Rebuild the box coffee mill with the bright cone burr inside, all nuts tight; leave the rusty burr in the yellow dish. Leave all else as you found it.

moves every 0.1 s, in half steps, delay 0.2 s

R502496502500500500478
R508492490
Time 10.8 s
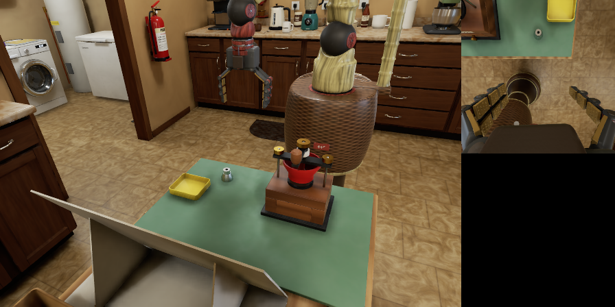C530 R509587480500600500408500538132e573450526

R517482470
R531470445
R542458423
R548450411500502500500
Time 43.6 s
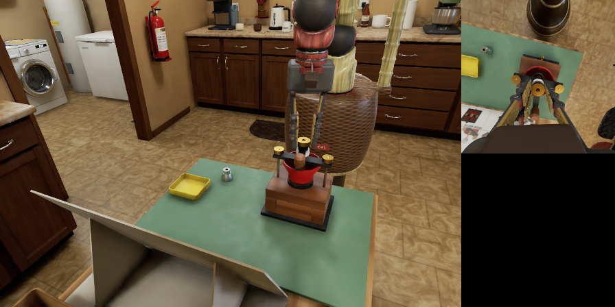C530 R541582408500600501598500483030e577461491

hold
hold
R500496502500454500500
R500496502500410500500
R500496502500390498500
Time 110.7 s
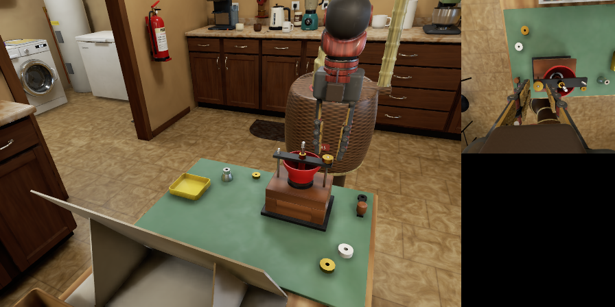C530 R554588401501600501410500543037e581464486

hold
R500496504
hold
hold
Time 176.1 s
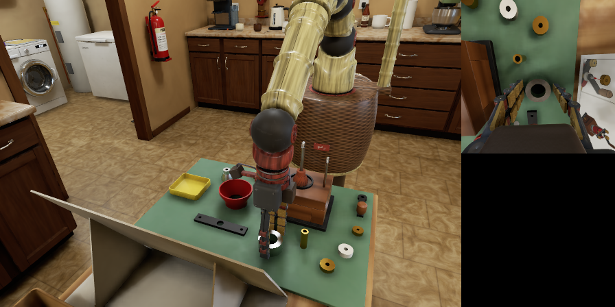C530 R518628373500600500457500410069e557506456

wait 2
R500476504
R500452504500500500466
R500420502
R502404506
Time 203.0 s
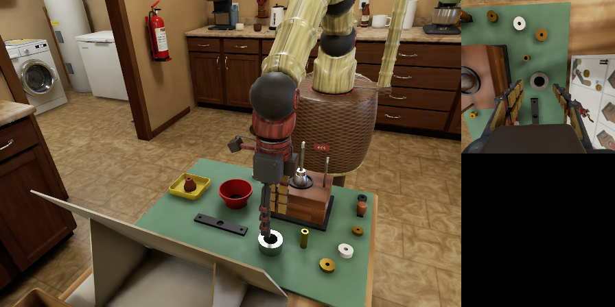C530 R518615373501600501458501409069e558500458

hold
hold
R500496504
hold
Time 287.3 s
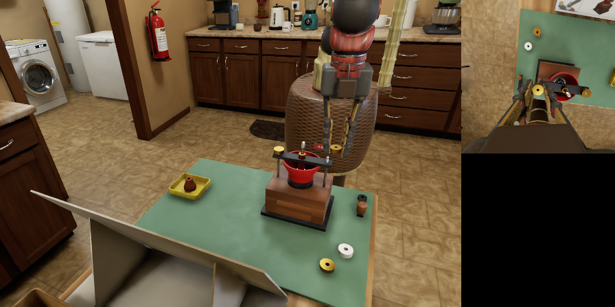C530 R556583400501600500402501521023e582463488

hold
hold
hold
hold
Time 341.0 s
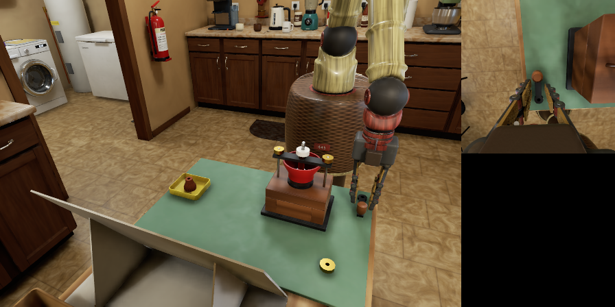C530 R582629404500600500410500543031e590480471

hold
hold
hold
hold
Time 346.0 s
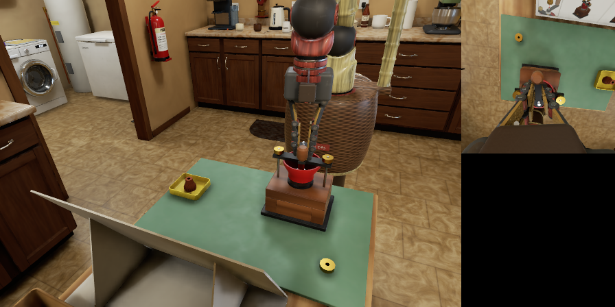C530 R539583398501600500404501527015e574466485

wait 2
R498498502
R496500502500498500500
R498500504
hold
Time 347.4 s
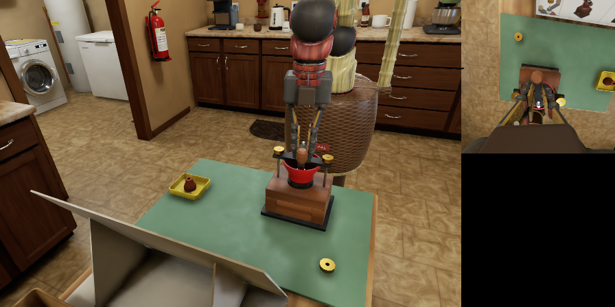C530 R538585399501600500404501526015e574467485

hold
R500496502500500500516
hold
hold
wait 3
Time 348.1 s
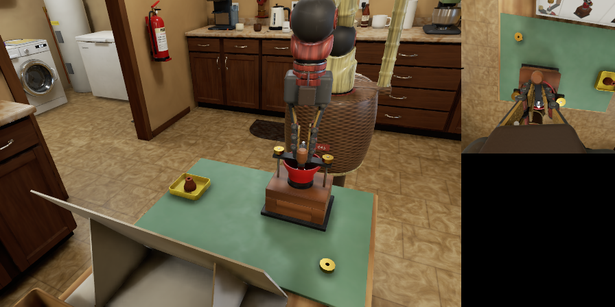C530 R538585398500600500404500526017e574467485

hold
hold
R498488504
R498468504
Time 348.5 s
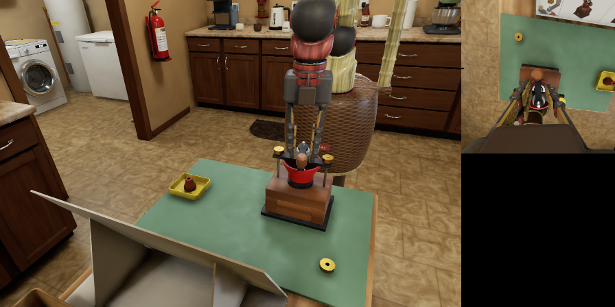C530 R538585399500600500404500526031e574467485

R500446504
R500430504
R500432498500502500512
R500446492
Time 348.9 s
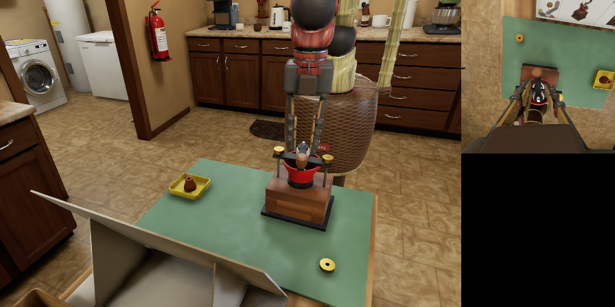C530 R538576399500600500404500526031e575464488

R505468472
R511484440500504500500
R516504416500506500500
R518524404500506500500
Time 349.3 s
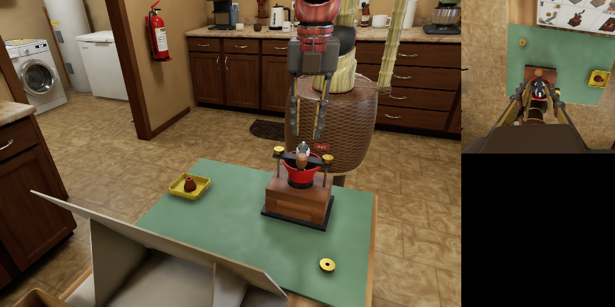C530 R540568392500600500404500528035e576465485

R518544408500506500500
R516560416498508500500
R514574428498508500500
R511582438498506500500
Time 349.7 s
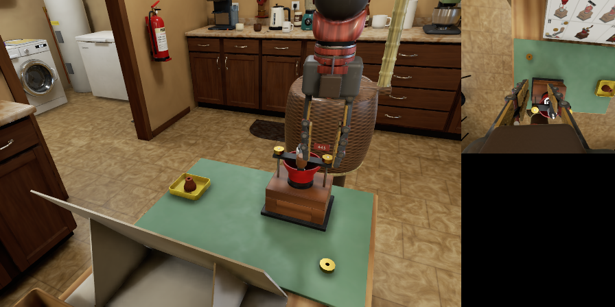C530 R543577372500600501406500533043e574478468

R509592450498506500500
R507600460496508500500
R505604472496508500500
R504604482498506500500
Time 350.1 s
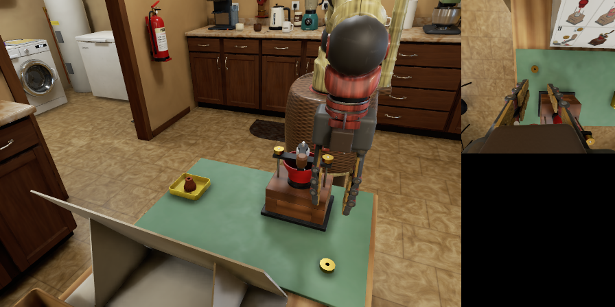C530 R546596360500600501407500538043e573493456

R502596490498506500500
R500582496
R498560500496504500500
R498538502
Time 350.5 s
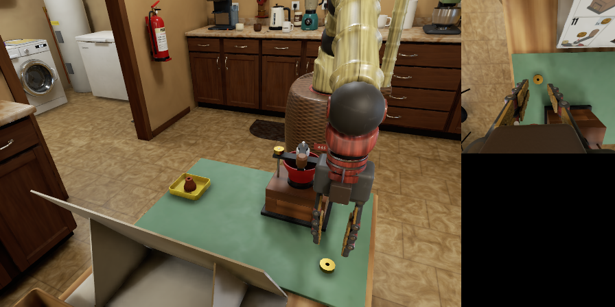C530 R546618356500600501409500542043e572505450

R498518504498502500500
R500508504
hold
hold
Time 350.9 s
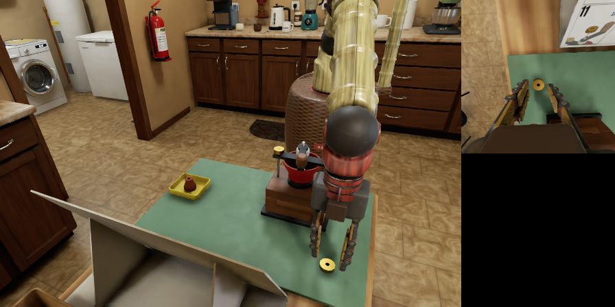C530 R546622356500600500410500543043e572508449

hold
hold
hold
R498494504
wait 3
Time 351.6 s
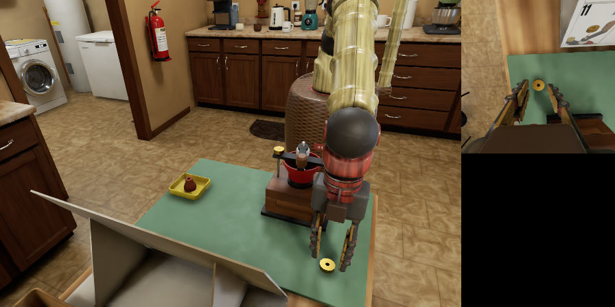C530 R546622356500600500410501543043e572508449

R498516504
R498534504500500500479
R500538506
R500524502
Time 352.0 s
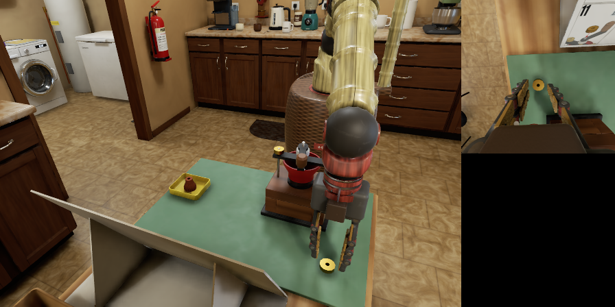C530 R546624357500600500410500543043e572510448

R500510504
hold
hold
hold
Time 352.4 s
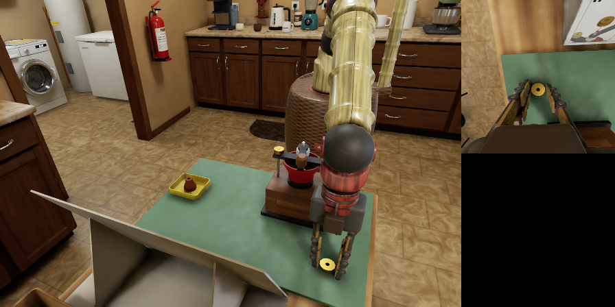C530 R546630357500600500410500543030e571512447

hold
R498472502
R498446502500498500490
R498412506500496500500
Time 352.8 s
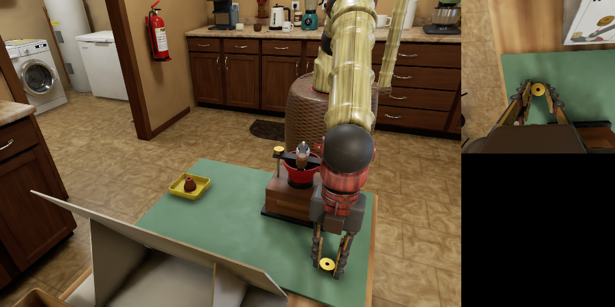C530 R546630357500600500410500543030e571511448

R500396512500494498500
R498382516500494498500
R496382522502494500500
R495386530502494500500
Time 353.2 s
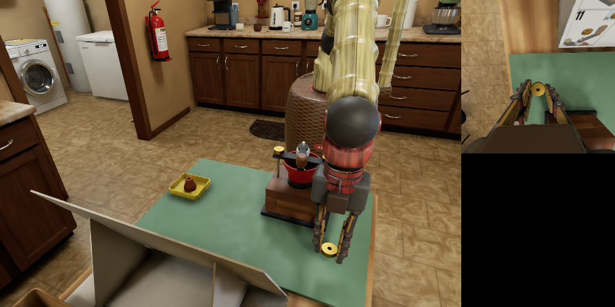C530 R546612358501600499408501540029e572499453

R495386536502494500500
R495390550502494500500
R493396562502494500500
R492408576500494500500
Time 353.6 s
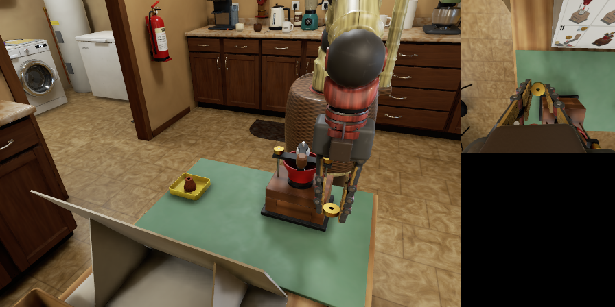C530 R545589364501600499407501536029e574485462

R490422588500494498500
R490442600502494498500
R488462610504494500500
R488488612502494500500
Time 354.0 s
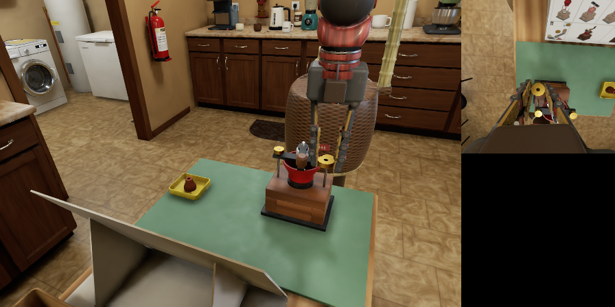C530 R544572380501600499405501532029e576469478

R488508608502494500500
R490526590502494500500
R491534566
R497536536502498500500
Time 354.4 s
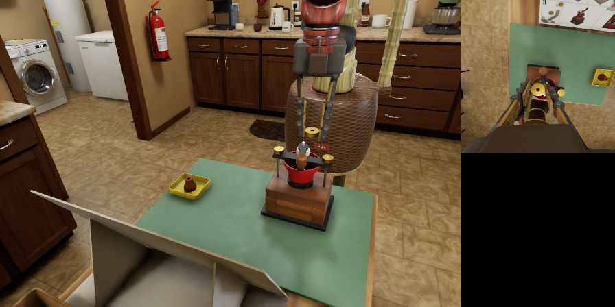C530 R542571401501600499404501528029e578460493

R498526516
R498512506
hold
hold
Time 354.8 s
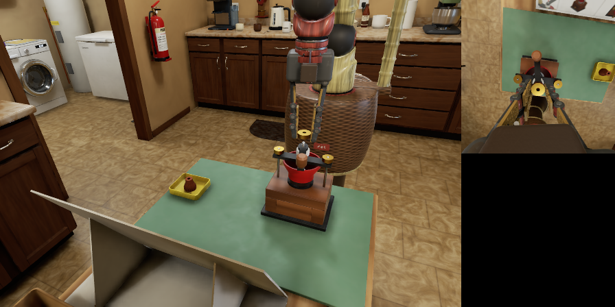C530 R541578408501600500404501526029e577460494

hold
R500498502
R500502502
R502506502500498500500
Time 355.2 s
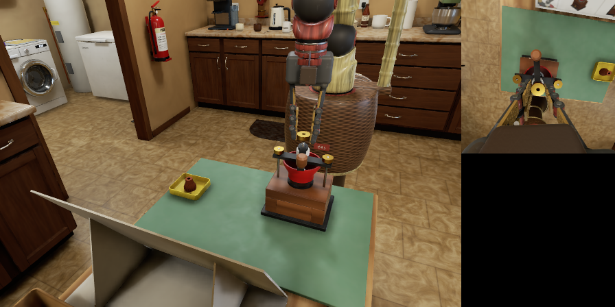C530 R541578408501600500404501526029e577460494

R500508504
R500508504
R500506504
R500508504
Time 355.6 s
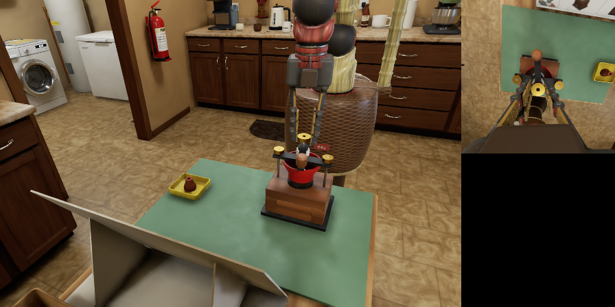C530 R541580408500600500403500526029e577461493

hold
hold
R500496504
hold
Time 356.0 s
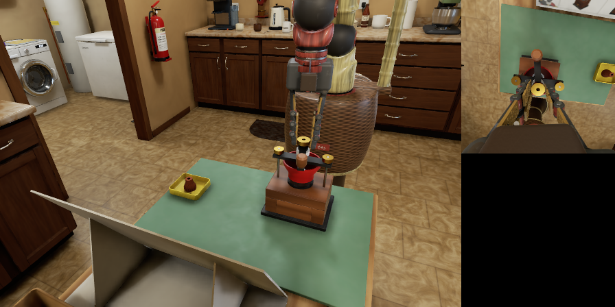C530 R541581408500600500403500526029e577461493

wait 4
R500496504500542500500
R500496504500586500500
R500496504500606498500
R500496504500608498500
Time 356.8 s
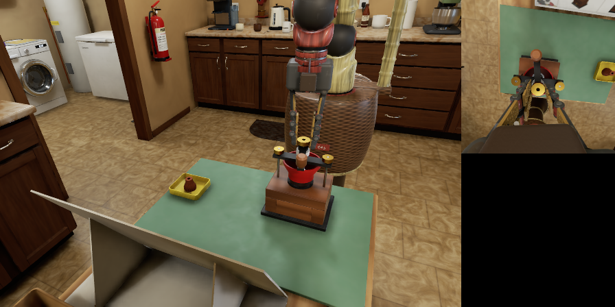C530 R541581408500600500410500543029e577461493

R500496504500608500500
R500496504500608500500
R498496504500608500500
R498496506500608500500
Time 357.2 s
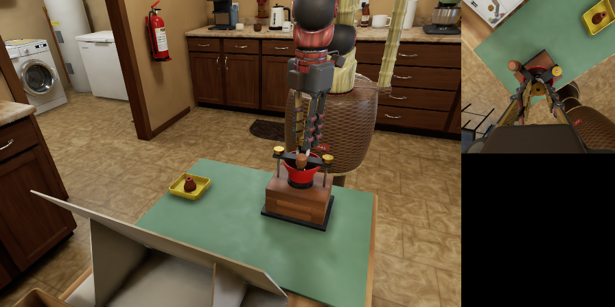C530 R541581408500600500465500594029e577461493

R498496506500608500500
R498496506500610500500
R498496506500610500500
R498496506500608500500
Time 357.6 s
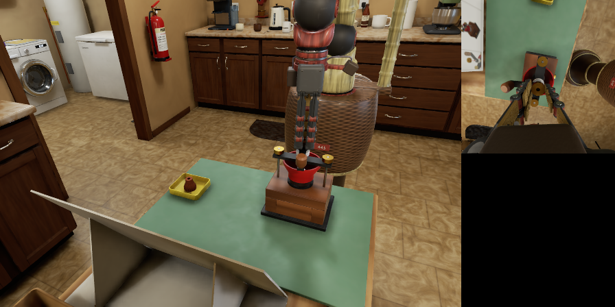C530 R541581408500600500539500592029e577461493

R498496506500608500500
R498496506500606500500
R500496506500596500500
R500498506500584500511
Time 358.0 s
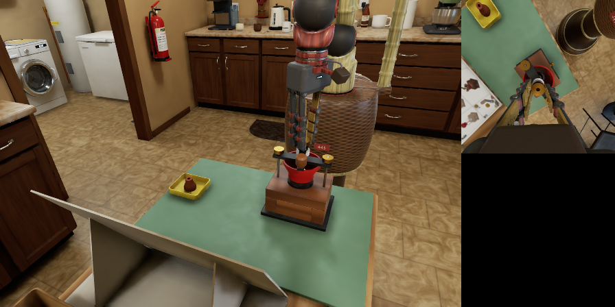C530 R541581408500600500592500539029e577461493

R500496506500562500500
R500496506500540500500
hold
R498498504500506500500
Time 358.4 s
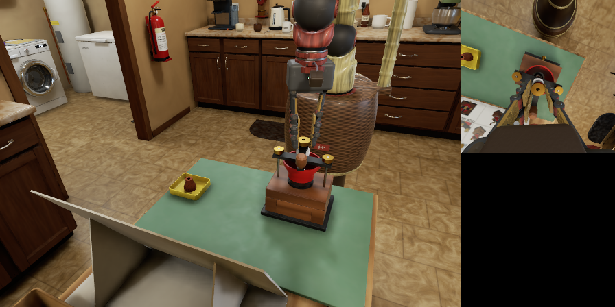C530 R541581408500600500599500487031e577461493

hold
hold
hold
hold
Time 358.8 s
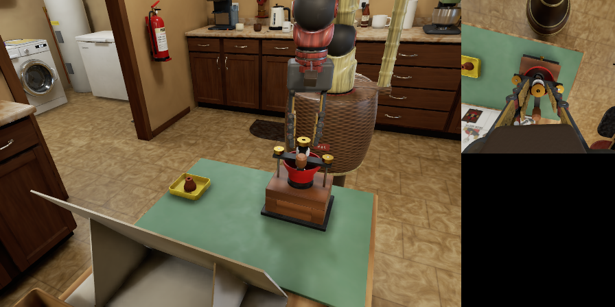C530 R541582408500600500598500482041e577461492

hold
R500496502500454500500
R500496502500408500500
R500496502500384500500
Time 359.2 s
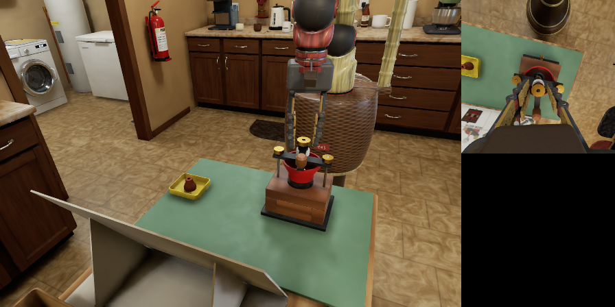C530 R541581408500600500600500503040e577461492

R500496504500384500500
R500496504500384498500
R498496504500382498500
R498496502500382500500
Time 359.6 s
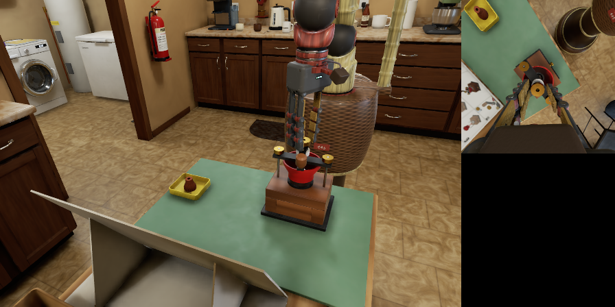C530 R541581408500600500573500569040e577461493

R498496502500384500500
R500496502500384500500
R500496504500384498500
R500496504500382498500
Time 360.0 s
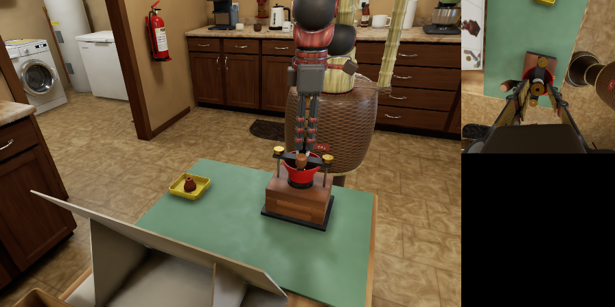C530 R541581408500600500498500600040e577461492

R498496502500382500500
R498496502498384500500
R500496502498384500500
R500496504500384500500
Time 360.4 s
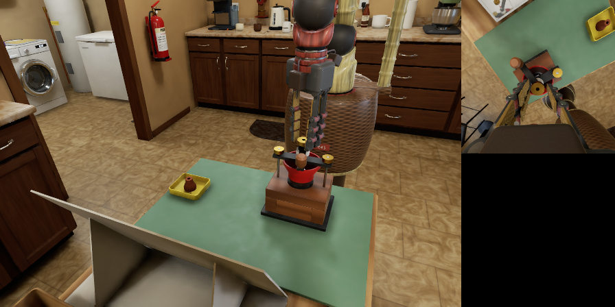C530 R541581408500600500424500565041e577461493

R500496504500382500500
R498498502500382500500
R498498502500384500500
R498496502500384500500
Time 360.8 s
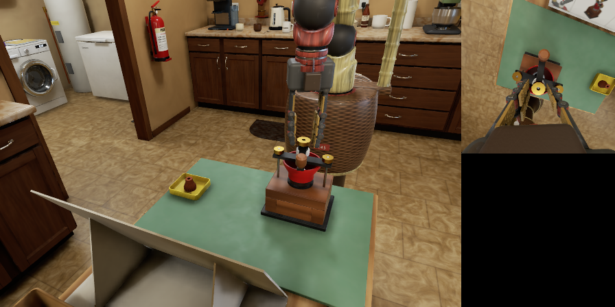C530 R541581408500600500401500487040e577461493

R500496504500384500500
R500496504500384500500
R500496504500382500500
R500496502500382498500
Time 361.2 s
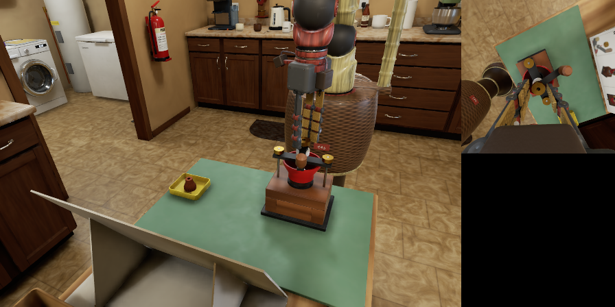C530 R541581408500600500451500413040e577461493

R500496502500384498500
R498496502500384500500
R498496502498386500500
R500496504498398500500
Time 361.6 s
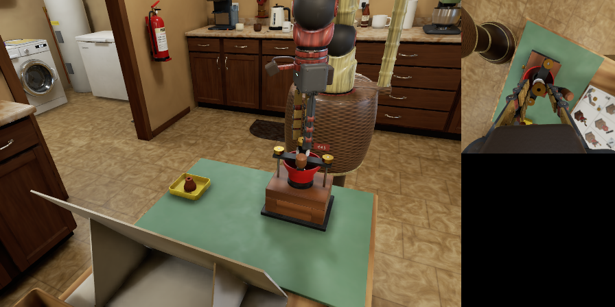C530 R541581408500600501532501405040e577461492

R500496504500416500486
R500496502500440500500
R500498498500462500500
R498498500500482500500
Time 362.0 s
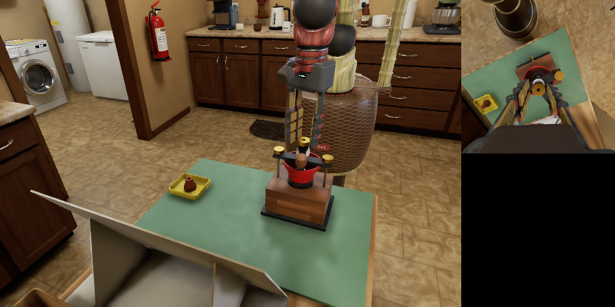C530 R541581408500600500577500436041e577461493

hold
hold
hold
hold
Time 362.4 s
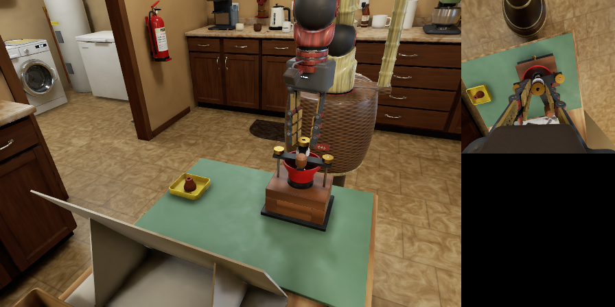C530 R541581408500600500580500440030e577461492

hold
R500496502500546500494
R500496502500592500500
R500496504498614500500
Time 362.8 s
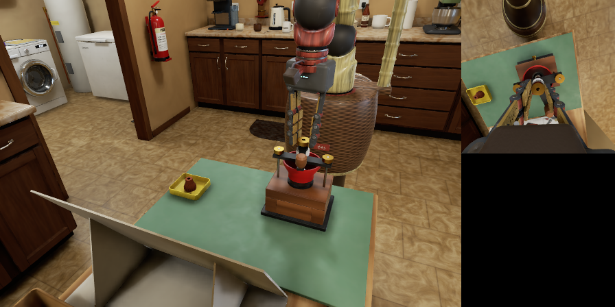C530 R541581408500600501573500431030e577461492

R500496504498616500500
R500496502500618500500
R500496502500618500500
R500496502500616500500
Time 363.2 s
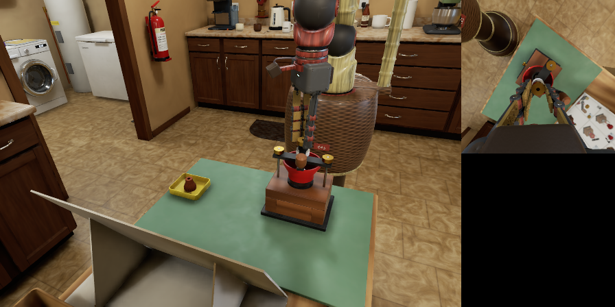C530 R541581408500600500488500401030e577461492

R500496502500616500500
R500496502500616500500
R500496502500618500500
R500496502500618500500
